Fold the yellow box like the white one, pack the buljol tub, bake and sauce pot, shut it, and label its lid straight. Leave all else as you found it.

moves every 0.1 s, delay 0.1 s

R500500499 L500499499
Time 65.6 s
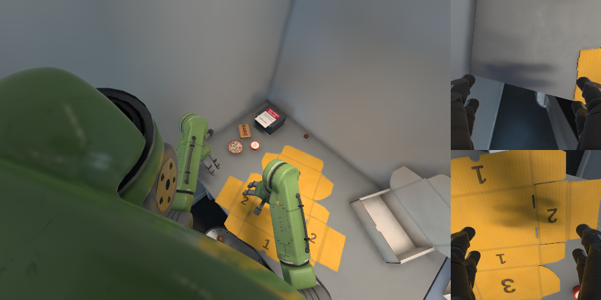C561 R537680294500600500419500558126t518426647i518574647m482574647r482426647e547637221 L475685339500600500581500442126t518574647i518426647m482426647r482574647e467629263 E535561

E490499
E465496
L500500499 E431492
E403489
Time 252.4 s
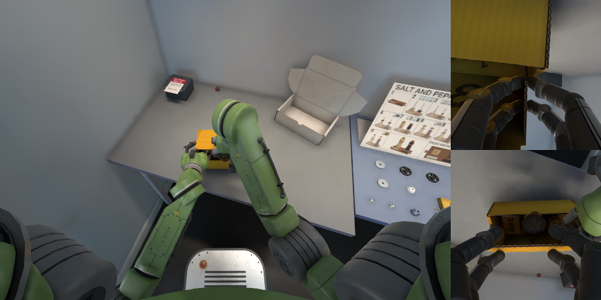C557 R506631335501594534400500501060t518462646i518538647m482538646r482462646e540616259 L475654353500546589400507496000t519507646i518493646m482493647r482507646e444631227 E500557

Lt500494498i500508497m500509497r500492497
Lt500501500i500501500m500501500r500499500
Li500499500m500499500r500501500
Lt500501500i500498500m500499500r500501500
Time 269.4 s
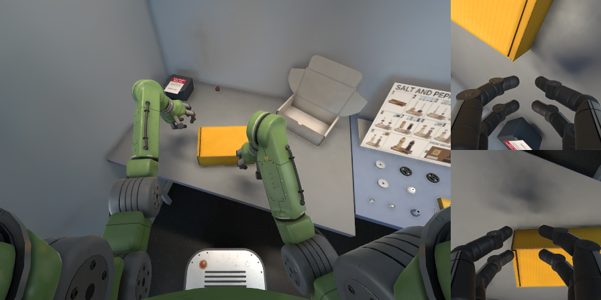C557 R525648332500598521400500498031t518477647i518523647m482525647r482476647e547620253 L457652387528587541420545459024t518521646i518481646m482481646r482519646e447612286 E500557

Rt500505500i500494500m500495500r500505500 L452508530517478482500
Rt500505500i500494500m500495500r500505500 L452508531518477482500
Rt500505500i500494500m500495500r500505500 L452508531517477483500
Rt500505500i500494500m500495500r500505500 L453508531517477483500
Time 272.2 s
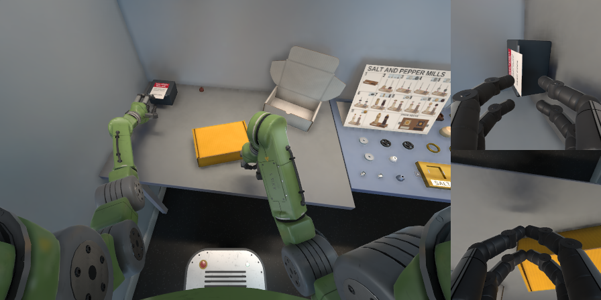C557 R527648332500598521400501498000t518493646i518506647m482507646r482494646e551620254 L414659420512534593497594466030t518523647i518477647m482477646r482523646e436622291 E500557

hold
Rt500502498
hold
hold
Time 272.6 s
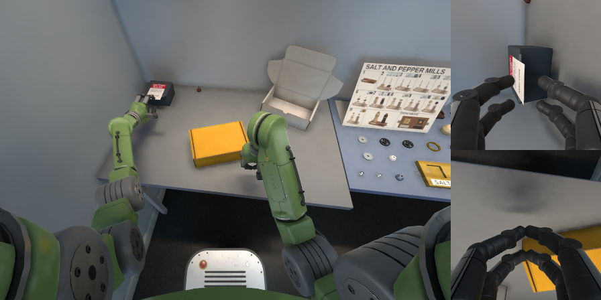C557 R524648332499598521400500498000t518493646i518506646m482507646r482494646e545620252 L411659419512535593496594466030t518523647i518477647m482477646r482523646e431622290 E500557

Rt500503499i500496498m500497498r500503498
hold
hold
hold
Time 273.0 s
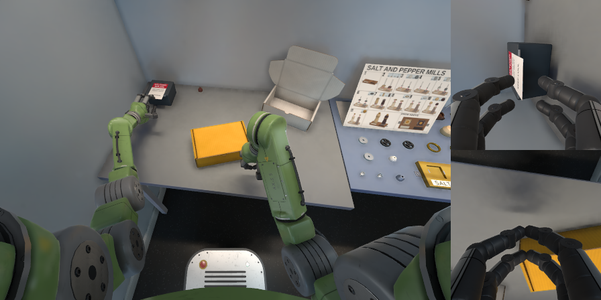C557 R525648332500598521400500498000t518493646i518506646m482507646r482494646e547620253 L412659419512534593496594466030t518523647i518477647m482477646r482523646e433622291 E500557

R500499507499492500500 Lt500499500i500501500m500501500r500499500
R499498516498483499500
R500498524498476499500t500502499
R500499529497471499500
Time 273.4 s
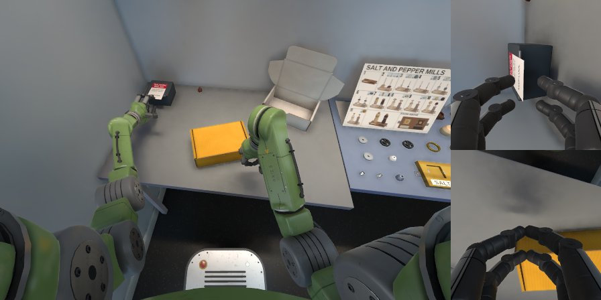C557 R525648337497598518402501481000t518493646i518506646m482507646r482494646e546618257 L412659419512534593496594466028t518522647i518478647m482478646r482522646e432622291 E500557

R500498531497468498500
R500497532497468498500
R500497531498468499500
R499498531498468499500
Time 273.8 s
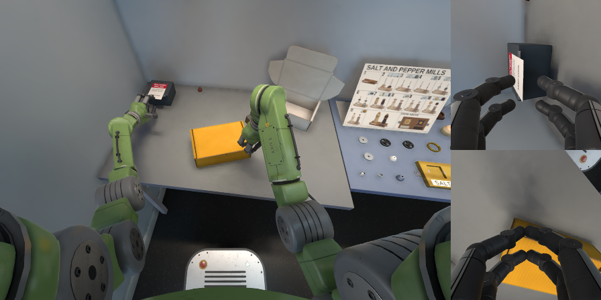C557 R524647350493599510421501438000t518493646i518506646m482507646r482494646e544612271 L412659419512534593496594466028t518522647i518478647m482478646r482522646e432622290 E500557

R499498531498469498500
R499498532499469497500
R498498531500468496500
R498498531501468496500
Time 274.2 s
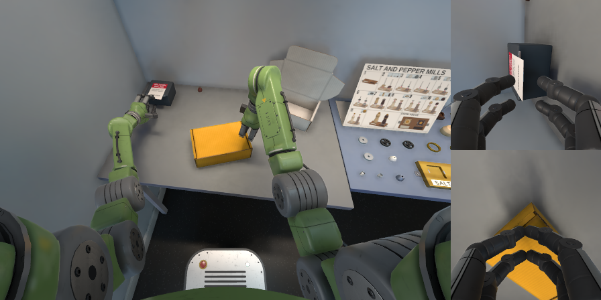C557 R524647364493600503458500409000t518493646i518506646m482507646r482494646e542603286 L412659419512534593496594466028t518522647i518478647m482478646r482522646e432622290 E500557

R498497531501468497500
R498497531500469497500
R499498528501472497500
R499499522501477497500
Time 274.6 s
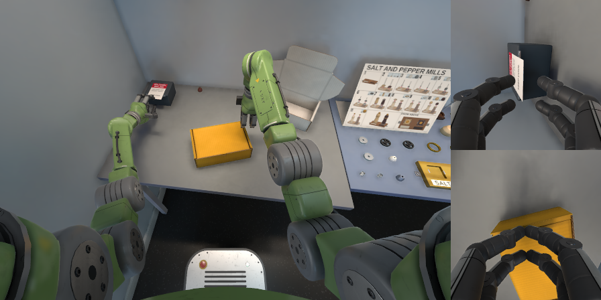C557 R523646378498600499504499400000t518493646i518506646m482507646r482494646e539594301 L412659419512534593496594466028t518522647i518478647m482478646r482522646e433622290 E500557

R499499511501487498500e496495513
Re498502505
R501499499
R502499499501500500500
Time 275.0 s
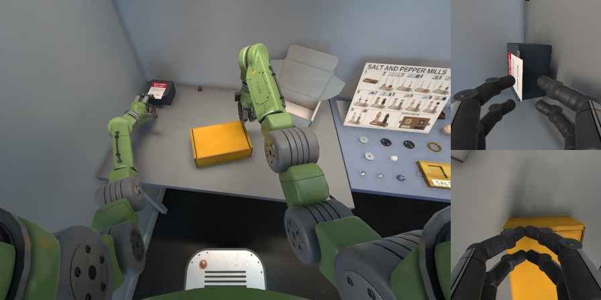C557 R522645382500600500520500402000t518493646i518506646m482507646r482494646e538590307 L412658419512534593496594466028t518522647i518478647m482478646r482522646e433622290 E500557

Ri500497499
hold
L500499499
hold
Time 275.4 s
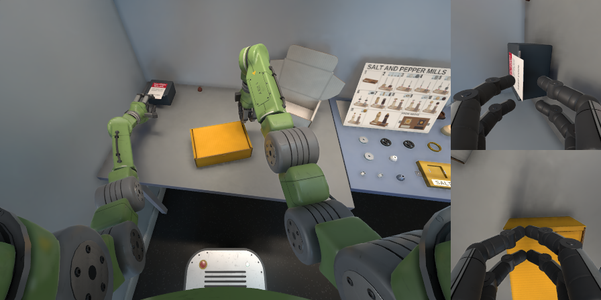C557 R523645383500600500520500402000t518493646i518506646m482507646r482494646e538590307 L412658419512534593496594466028t518522647i518478647m482478646r482522646e433622290 E500557

Ri500496498 L500498498
hold
hold
hold
L503502507t500495500i500505500m500504500r500496500e498488512
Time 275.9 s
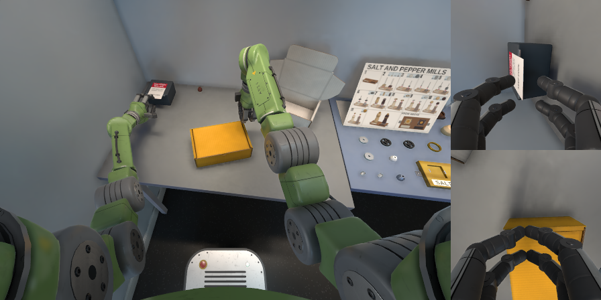C557 R523645383500600500520500402000t518493646i518506646m482507646r482494646e538590307 L411658419512534593496594466028t518522647i518478647m482478646r482522646e432622290 E500557

L505504515
L505503518500500501500t500495500i500505500m500504500r500496500
L504503515t500497499i500504499m500503499r500496499
L503499514t500491497i500514495m500513496r500487496
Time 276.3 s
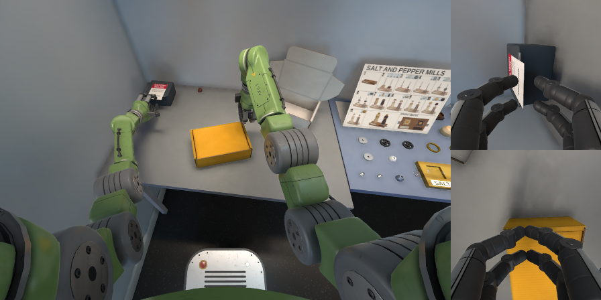C557 R523647383500600500520500402000t518493646i518506646m482507646r482494646e538591307 L413661424512534593496594466019t518517647i518483647m482482646r482518646e431619296 E500557

L503498512t500498500i500503499m500502500r500498500
L502497507t500494498i500508497m500508497r500493497
Rt500502499 Lt500504501i500493502m500495502r500505502
Lt500504501i500494502
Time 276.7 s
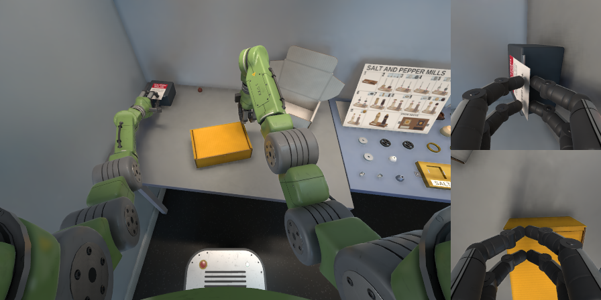C557 R523647383500600500520500402000t518493646i518506646m482507646r482494646e538591306 L414661430512534593496594466006t518512645i518490644m482488645r482512645e431615302 E500557

hold
hold
Ri500497499
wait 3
Lt500496500i500504500m500504500r500496500
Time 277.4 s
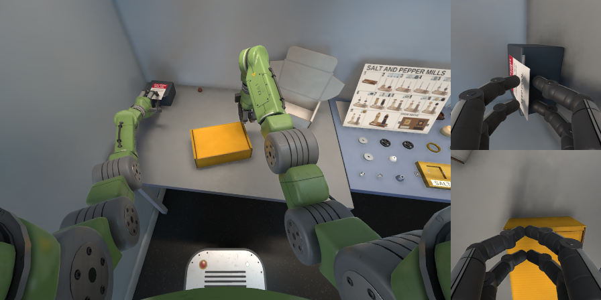C557 R523647383500600500520500402000t518493646i518506646m482507646r482494646e538591306 L414661430512535593495594466015t518516646i518484646m482484646r482515646e431615302 E500557

hold
Lt500496500i500504500m500504500r500496500
Lt500496500i500504500m500504500r500496500
Lt500496500i500504500m500504500r500496500
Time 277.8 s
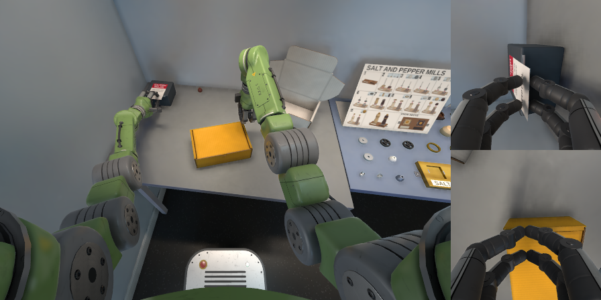C557 R523647383500600500520500402000t518493646i518506646m482507646r482494646e538591306 L414661430512535593495594466007t518512646i518488646m482488646r482512646e431615302 E500557

Lt500496500i500504500m500504500r500496500
Lt500496500i500505500m500504500r500496500
Rr500504499 Lt500496500i500505500m500504500r500496500
Ri500496498m500496499 Lt500499500i500501500m500501500r500499500
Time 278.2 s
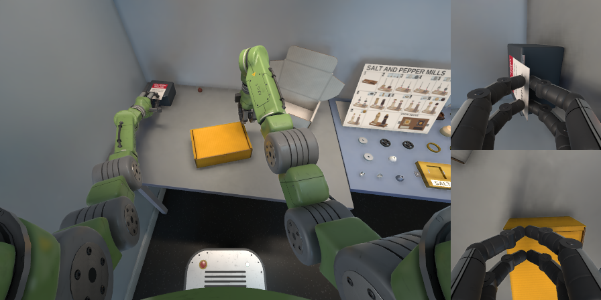C557 R523647383500600500520500402000t518493646i518506646m482507646r482494646e538591306 L414661430512535593495594466000t518507647i518492647m482492647r482508647e431615302 E500557

Lt500496498i500507497m500507497r500493497
Lt500492496i500512494m500512494r500488494
Lt500491495i500515492m500515492r500485492
Lm500514493r500486493
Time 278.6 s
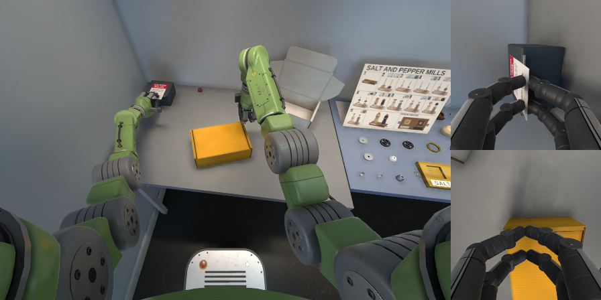C557 R523647383500600500520500402000t518493646i518506646m482507646r482494646e538591306 L413661430512534593496594466000t518506646i518493647m482493646r482507646e431615302 E500557

hold
Lm500513494
hold
Lr500488494
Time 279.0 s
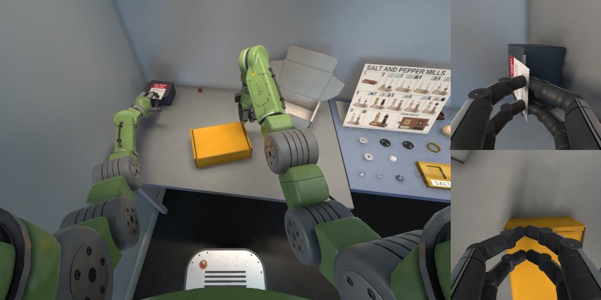C557 R523647383500600500520500402000t518493646i518506646m482507646r482494646e538591306 L413661430512534593496594466000t518506646i518493646m482493646r482506646e430615302 E500557

hold
hold
L501496495
L501493493
L500489490
